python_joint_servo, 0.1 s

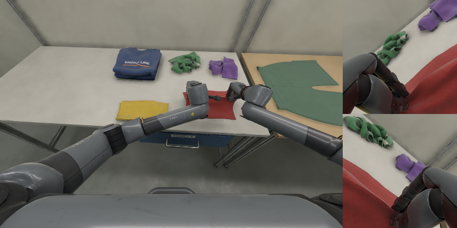R joints 17 73 -42 112 18 -43 68, 600 -314 883, 22 0 -97, 97 -3 22, 1, tips 17 34 123, 24 49 125, 6 53 126, -13 47 121. L joints 46 7 -62 80 -4 -77 74, 609 -120 883, 22 -1 -98, -98 2 -22, 0, tips 16 -37 123, 24 -50 125, 6 -53 127, -13 -48 121. Torso joints 658. Base. Head 0 55. Camera 122 0 1402, 57 0 -82, 0 -100 0
right.servo_j([0.300, 1.266, -0.733, 1.957, 0.312, -0.747, 1.180])
right.gripper.move(0.001)
right.move_thumb(0.017, 0.034, 0.123)
right.move_index(0.024, 0.049, 0.125)
right.move_middle(0.006, 0.053, 0.126)
right.move_ring(-0.013, 0.047, 0.121)
left.servo_j([0.806, 0.114, -1.083, 1.396, -0.066, -1.337, 1.299])
left.gripper.move(0.000)
left.move_thumb(0.016, -0.037, 0.123)
left.move_index(0.024, -0.050, 0.125)
left.move_middle(0.006, -0.053, 0.127)
left.move_ring(-0.013, -0.048, 0.121)
torso.move(0.658)
base.move(0.000, 0.000, 0.000)
head.move(-0.001, 0.959)

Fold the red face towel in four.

right.servo_j([0.234, 1.257, -0.663, 1.976, 0.172, -0.721, 1.252])
right.gripper.move(0.000)
right.move_thumb(0.023, 0.075, 0.101)
right.move_index(0.022, 0.024, 0.111)
right.move_middle(0.006, 0.037, 0.117)
right.move_ring(-0.013, 0.048, 0.121)
left.servo_j([0.808, 0.139, -1.098, 1.434, -0.152, -1.326, 1.330])
left.move_thumb(0.023, -0.075, 0.102)
left.move_index(0.022, -0.024, 0.111)
left.move_middle(0.006, -0.037, 0.117)
